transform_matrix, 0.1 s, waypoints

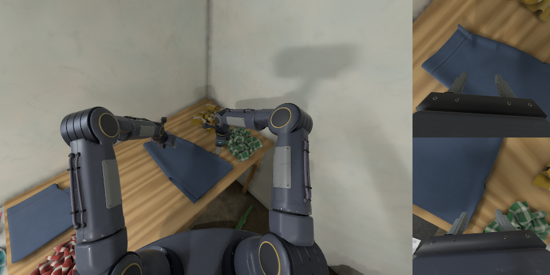R 596 -128 886, 1 3 -100, 97 -24 1, 65. L 636 150 886, 35 -11 -93, -31 -95 0, 65. Base. Head -6 49. Camera 60 0 1597, 65 -7 -76, -10 -100 1
right matrix: 0.238 0.971 0.014 0.596 0.971 -0.238 0.034 -0.128 0.036 0.006 -0.999 0.886; gripper: 0.065
left matrix: 0.885 -0.312 0.346 0.636 -0.292 -0.950 -0.110 0.150 0.363 -0.004 -0.932 0.886; gripper: 0.065
base: 0.000 0.000 0.000
head: -0.098 0.851

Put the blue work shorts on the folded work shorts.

right matrix: 0.083 0.997 0.007 0.605 0.996 -0.083 0.026 -0.111 0.026 0.005 -1.000 0.884; gripper: 0.069
left matrix: 0.871 -0.410 0.270 0.611 -0.395 -0.912 -0.112 0.151 0.292 -0.009 -0.956 0.884; gripper: 0.069
head: -0.105 0.851
